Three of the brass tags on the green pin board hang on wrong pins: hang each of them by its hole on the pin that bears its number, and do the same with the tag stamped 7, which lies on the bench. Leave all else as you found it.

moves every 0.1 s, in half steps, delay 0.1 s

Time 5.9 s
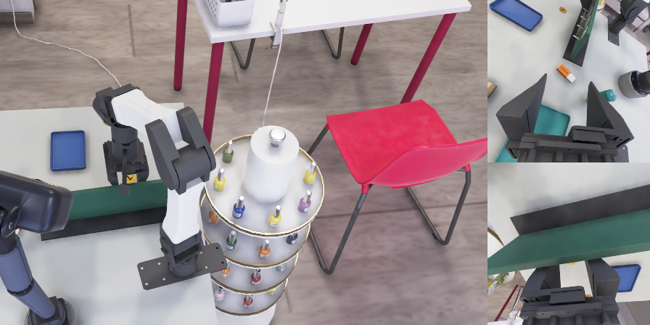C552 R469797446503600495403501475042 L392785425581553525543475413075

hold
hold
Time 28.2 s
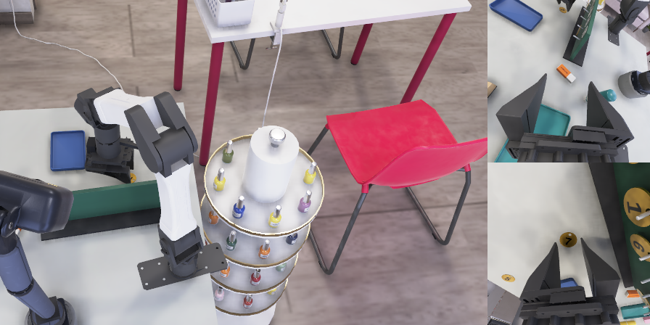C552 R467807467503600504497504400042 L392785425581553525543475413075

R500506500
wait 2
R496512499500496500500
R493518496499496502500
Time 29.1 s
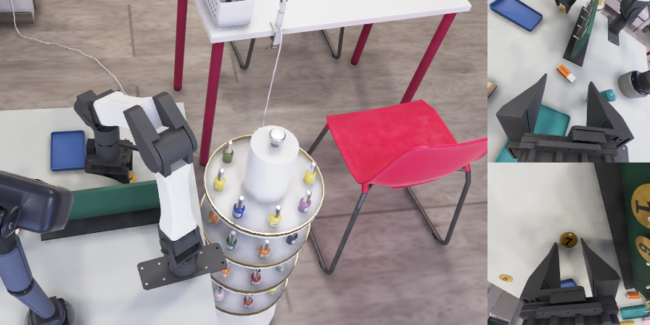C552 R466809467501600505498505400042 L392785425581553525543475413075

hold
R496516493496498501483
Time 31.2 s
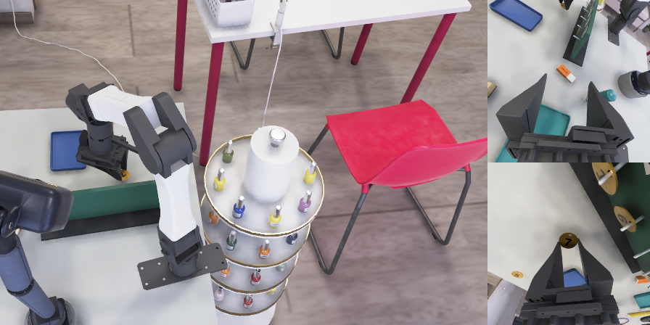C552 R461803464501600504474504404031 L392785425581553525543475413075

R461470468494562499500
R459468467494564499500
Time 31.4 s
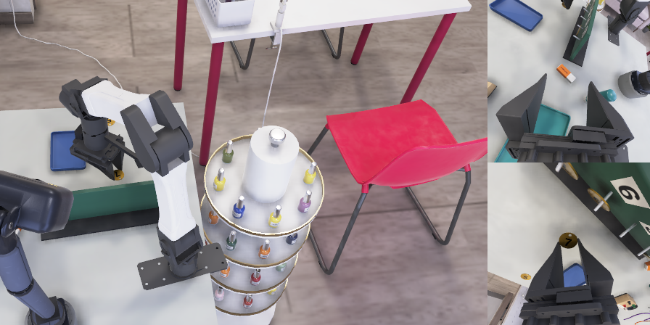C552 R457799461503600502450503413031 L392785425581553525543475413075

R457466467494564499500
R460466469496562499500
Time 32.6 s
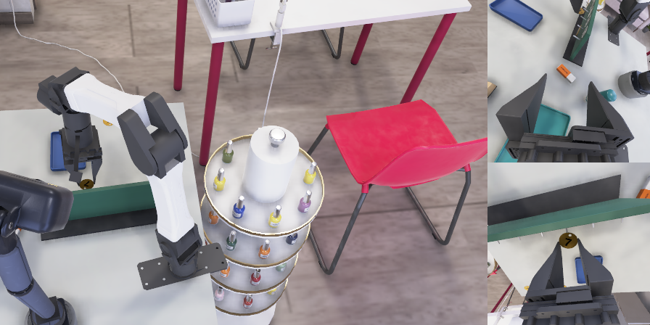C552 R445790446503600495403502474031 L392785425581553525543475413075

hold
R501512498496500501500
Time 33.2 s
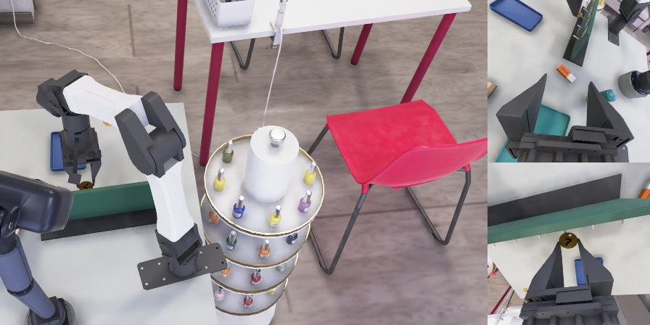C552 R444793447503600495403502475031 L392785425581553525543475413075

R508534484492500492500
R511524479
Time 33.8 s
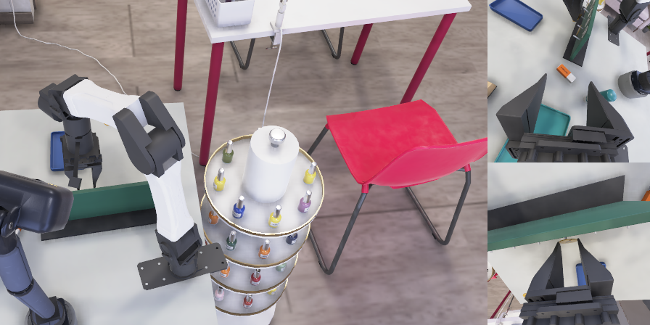C552 R445795445504600493403502475031 L392785425581553525543475413075

R506504480496498501500
R504516493498498499500
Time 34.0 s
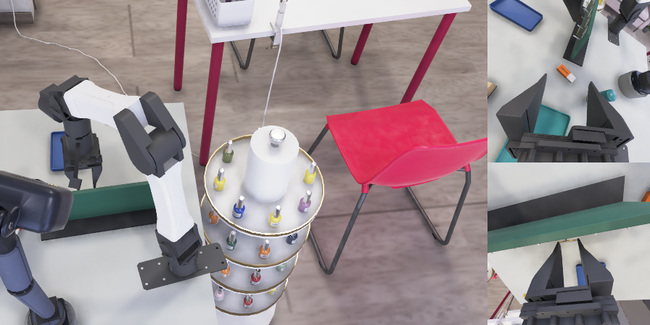C552 R445795445503600493403501475031 L392785425581553525543475413075

R501526504498498500500
R501514512498498511500
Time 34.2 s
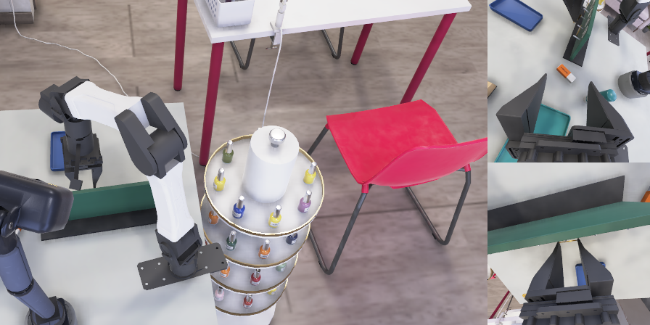C552 R444796445502600494403501475031 L392785425581553525543475413075

R502496516497498521500
R503480514493500532500
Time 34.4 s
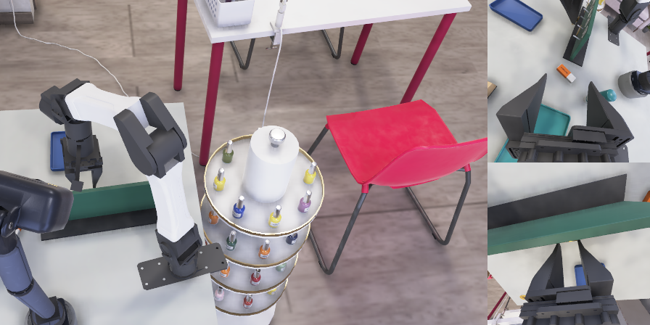C552 R444797446500600494403499474031 L392785425581553525543475413075

R503472503492500537500
R503476495493498532500
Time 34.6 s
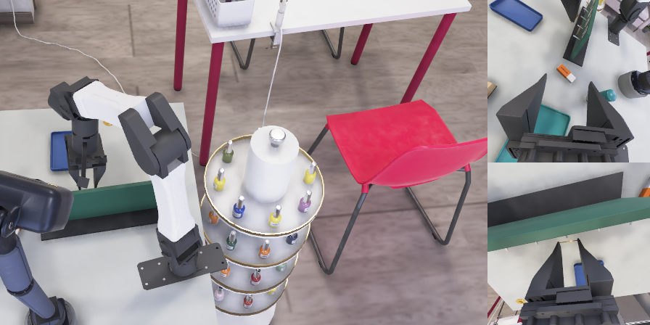C552 R445796448491599491404489474031 L392785425581553525543475413075

R502488491496498526500
R502496491498500519500
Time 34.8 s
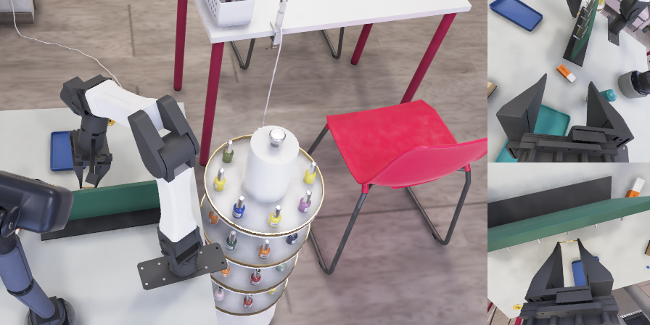C552 R445794447479597488406477474031 L392785425581553525543475413075

R502500493499500513500
hold
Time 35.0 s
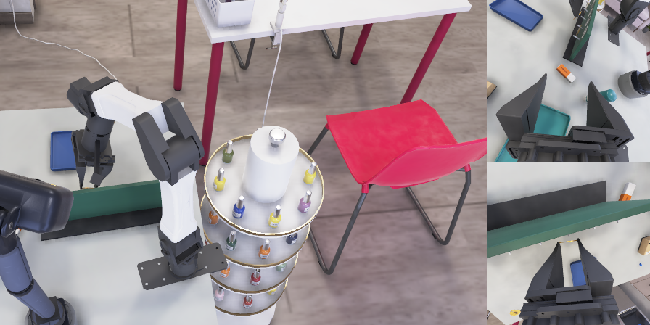C552 R446794446475596488407472475031 L392785425581553525543475413075

hold
hold
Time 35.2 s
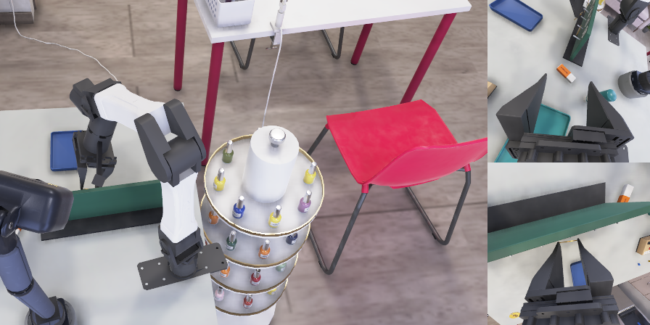C552 R446794446474596487408471475031 L392785425581553525543475413075

R496498501501500506500
R496502499
R499502494499500506500
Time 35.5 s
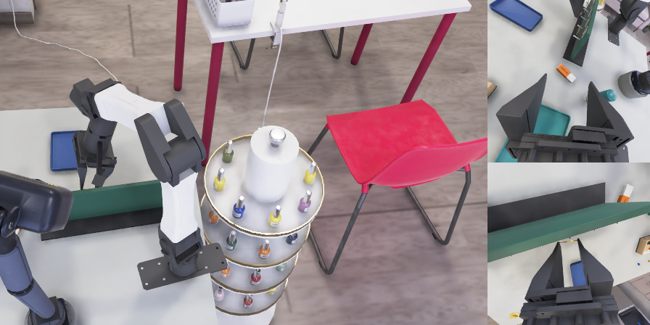C552 R446794446473596487408471475031 L392785425581553525543475413075

R500500492499500506500
R498500492499500506500
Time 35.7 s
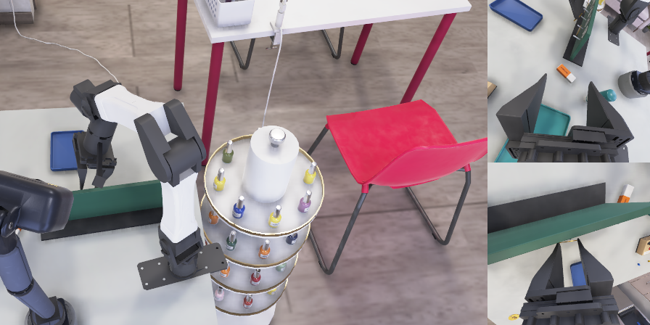C552 R446795445473595486408470475031 L392785425581553525543475413075

R499500494499500506500
R501502494499500506500
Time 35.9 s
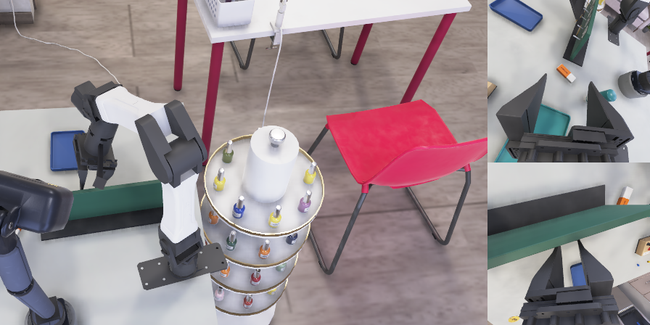C552 R446795444472595486408469475031 L392785425581553525543475413075

R500500492499500506500
R500500490498500507500
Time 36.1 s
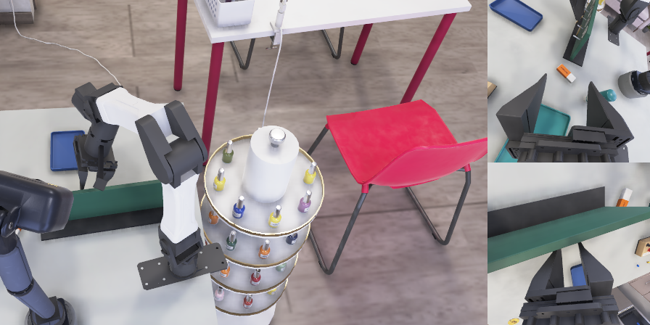C552 R446796444471595486409468475031 L392785425581553525543475413075

R502500489
R500500492
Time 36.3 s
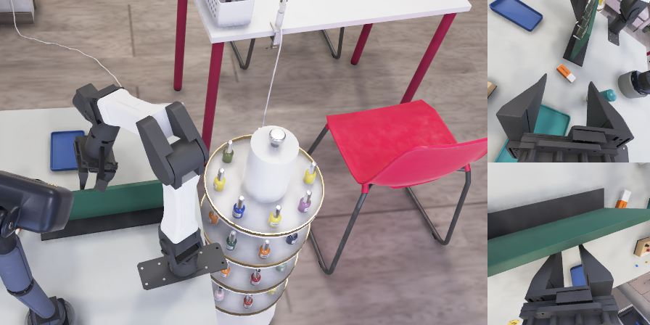C552 R446796443470594485409467476031 L392785425581553525543475413075

hold
hold
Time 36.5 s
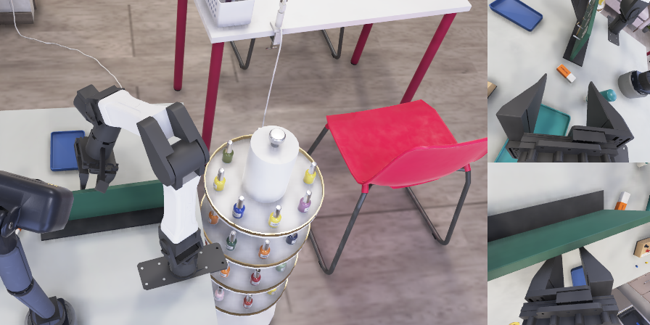C552 R446796442470594485409467475031 L392785425581553525543475413075

R500500500500500500500
hold
hold
hold
R500500500
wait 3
R500500500500500500511
R500498498500500502500
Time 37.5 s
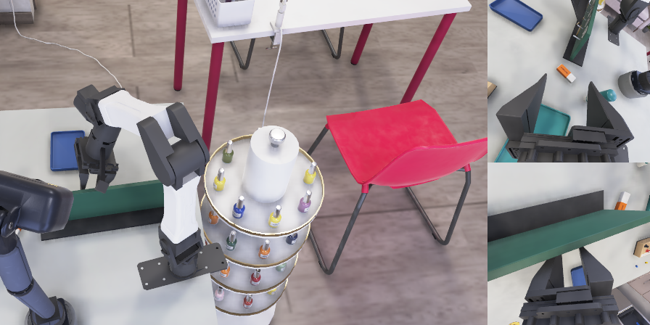C552 R446796442470594485409467475033 L392785425581553525543475413075

R498498499501500504500
hold
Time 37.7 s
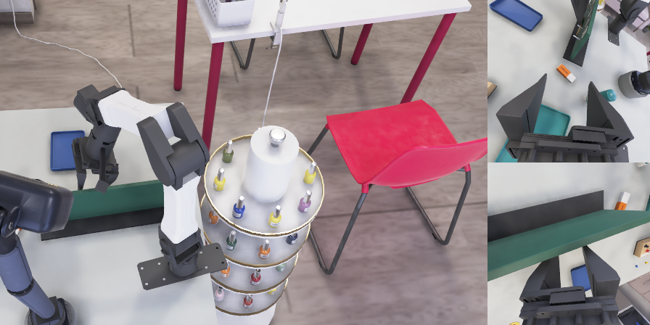C552 R446796442470594485409467475042 L392785425581553525543475413075

hold
hold
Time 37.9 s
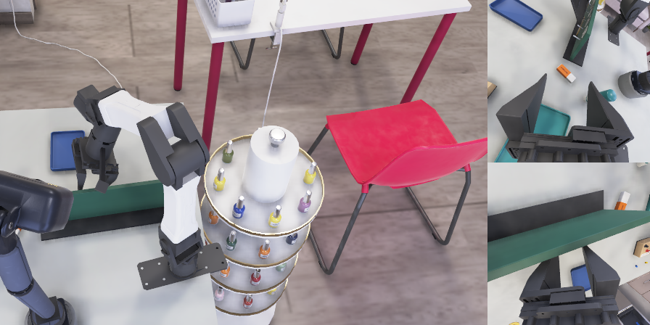C552 R446796442470594485409467475042 L392785425581553525543475413075

hold
R497500503498500500500
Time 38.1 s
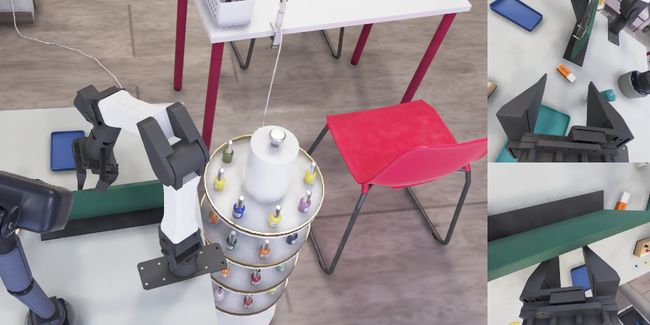C552 R446796442470594485409467475042 L392785425581553525543475413075

R494502510496500499500
R491498521
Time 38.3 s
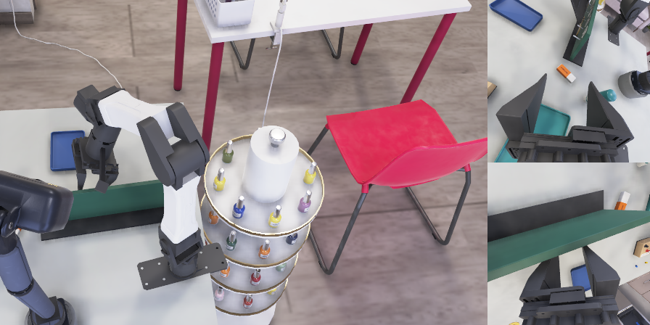C552 R446796443470594484409467476042 L392785425581553525543475413075

R487494530
R486486534510502500500
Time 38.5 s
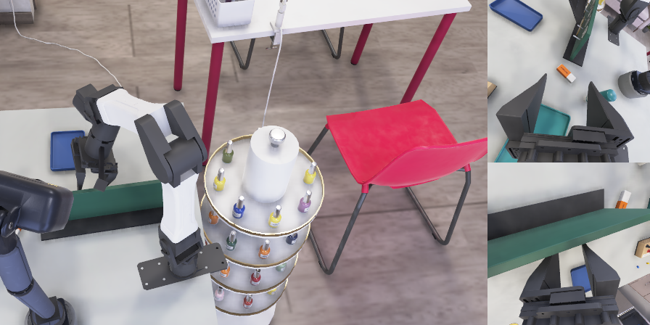C552 R446796444471594483409467476042 L392785425581553525543475413075

R488478534520504499500
R490474533528506497500
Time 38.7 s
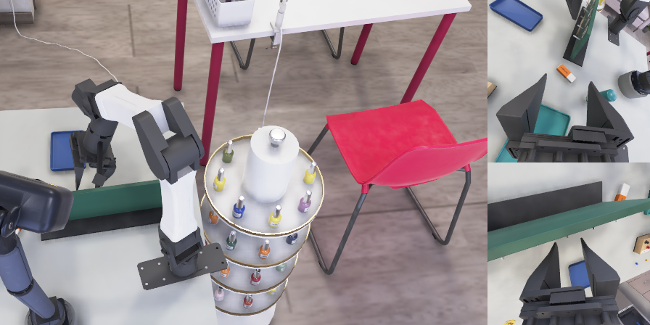C552 R444795448471595487408469475042 L392785425581553525543475413075

R487466532533504498500
R486458528533504498500
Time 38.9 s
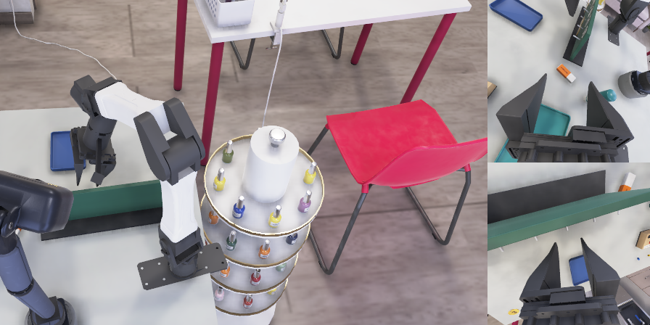C552 R444794450473596493407472475042 L392785425581553525543475413075

R489456523530504497500
R492456516528504495500
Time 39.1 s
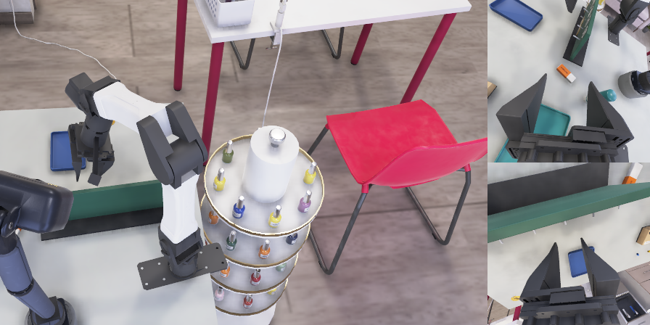C552 R443791452474597502407476473042 L392785425581553525543475413075

R497454511527506493500
R498442511533508492500
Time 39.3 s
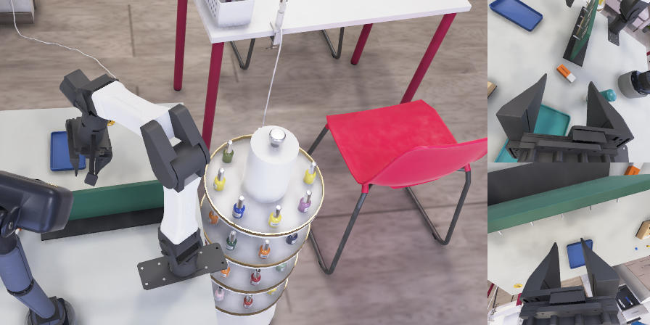C552 R443787454477596513406482473042 L392785425581553525543475413075

R498428511537508493500
R498422507537506493500
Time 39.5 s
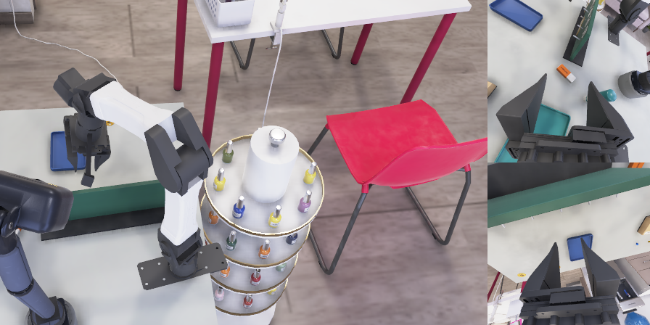C552 R443784454480596521405486473042 L392785425581553525543475413075

R499424502534506494500
R500434500526506496500
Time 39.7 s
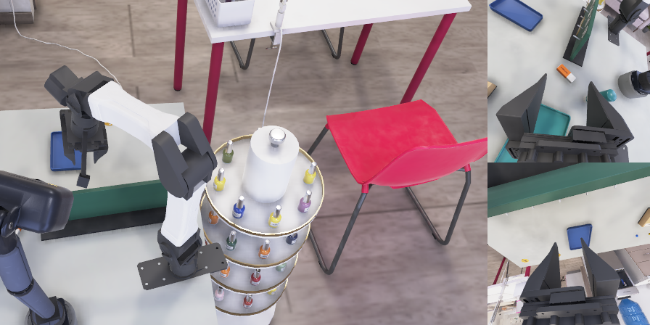C552 R442777455483593533404492474042 L392785425581553525543475413075

R502446500520504497500
R504462499
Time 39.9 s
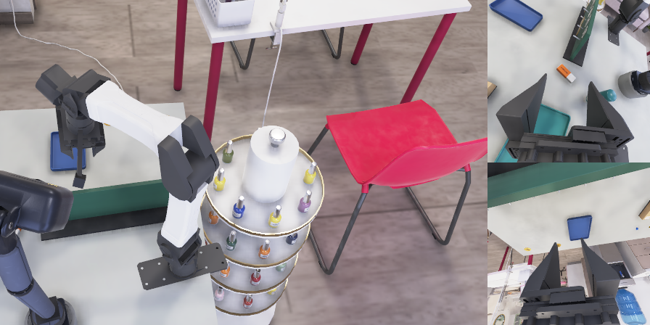C552 R442772455486590541403497475042 L392785425581553525543475413075

hold
R502484500
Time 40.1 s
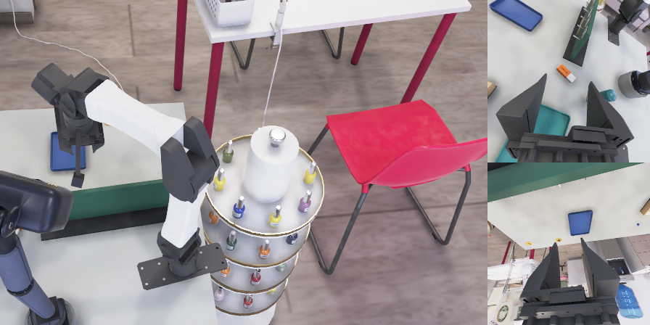C552 R443769455487588545403499475042 L392785425581553525543475413075

hold
hold
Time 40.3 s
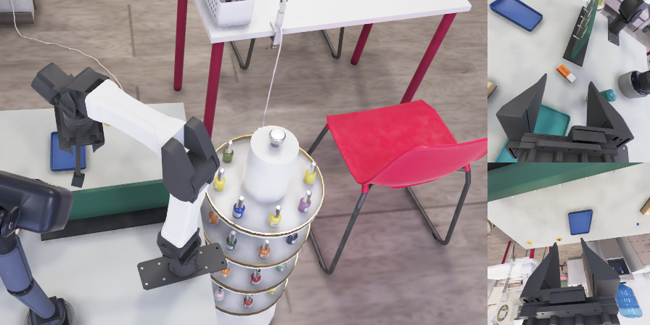C552 R442769455487588545403499475042 L392785425581553525543475413075

hold
hold
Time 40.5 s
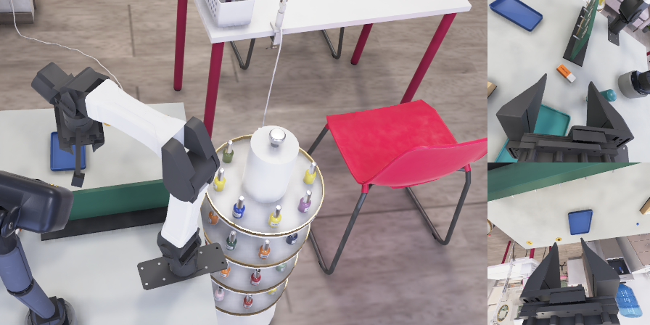C552 R442769455487588545403499475042 L392785425581553525543475413075

hold
hold
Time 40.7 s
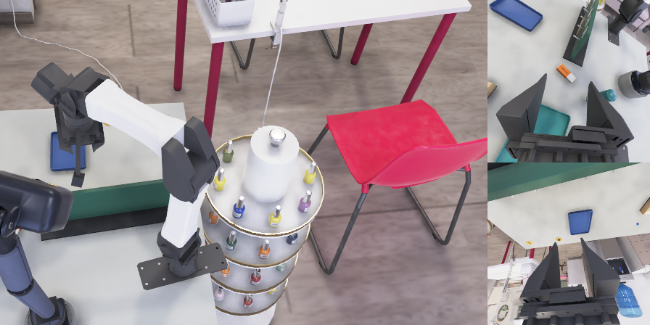C552 R442769455487588545403499475042 L392785425581553525543475413075

hold
hold
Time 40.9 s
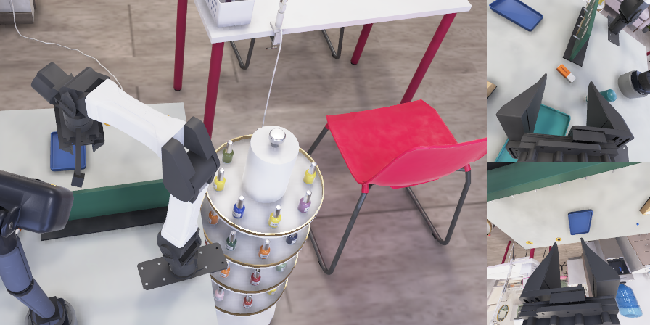C552 R442769455487588545403499475042 L392785425581553525543475413075

hold
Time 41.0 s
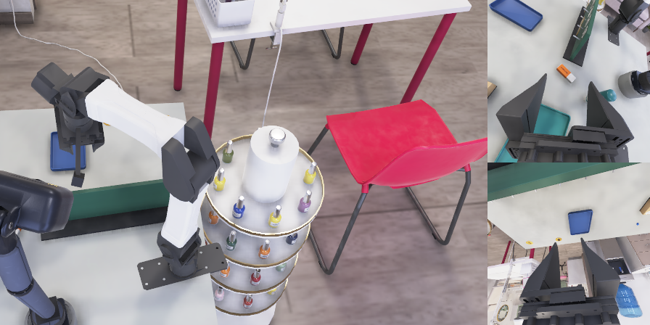C552 R442769455487588545403499475042 L392785425581553525543475413075

hold
hold
hold
hold
hold
hold
hold
R502488500504502501500
done
